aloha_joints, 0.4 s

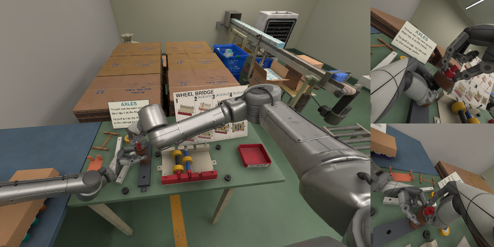R joints 75 30 -86 113 39 -62 70, 568 108 151, 0 0 -100, 75 66 0, 5, tips 16 35 134, 27 65 135, 7 48 72, -11 45 64. L joints 49 62 -88 118 131 35 16, 567 112 81, 19 -94 -29, -98 -19 0, 11, tips 16 -36 134, 25 -62 135, 6 -64 134, -11 -47 60. Torso joints 800. Base. Camera 138 -13 663, 71 -13 -69, -18 -98 0
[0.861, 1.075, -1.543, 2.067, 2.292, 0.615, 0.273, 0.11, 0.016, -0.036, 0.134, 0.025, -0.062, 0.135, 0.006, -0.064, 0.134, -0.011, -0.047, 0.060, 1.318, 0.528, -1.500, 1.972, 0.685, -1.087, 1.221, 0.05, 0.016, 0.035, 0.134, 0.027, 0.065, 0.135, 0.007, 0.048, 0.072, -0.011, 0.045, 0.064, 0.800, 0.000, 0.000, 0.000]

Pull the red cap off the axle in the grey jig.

[0.857, 1.070, -1.543, 2.059, 2.289, 0.613, 0.276, 0.01, 0.015, -0.068, 0.120, 0.022, -0.046, 0.128, 0.006, -0.050, 0.128, -0.011, -0.047, 0.060, 1.339, 0.536, -1.483, 1.985, 0.715, -1.098, 1.216, 0.00, 0.020, 0.064, 0.122, 0.022, 0.037, 0.122, 0.007, 0.047, 0.071, -0.011, 0.045, 0.064, 0.800, 0.000, 0.000, 0.000]
